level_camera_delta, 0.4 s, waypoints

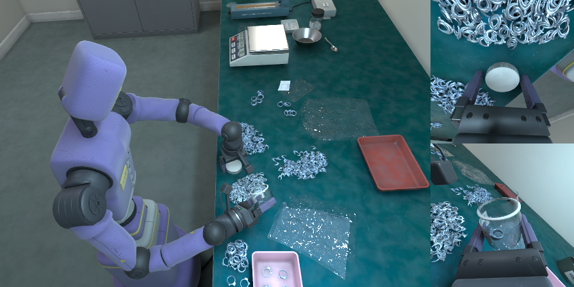R 82 789 438, 84 0 55, 41 -67 -62, 57. L -5 868 620, 0 100 0, -93 0 -37, 68. Camera 881, -6 77 64, 100 8 0

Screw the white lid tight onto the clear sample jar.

R500500500500500500490 L500500500500500500448
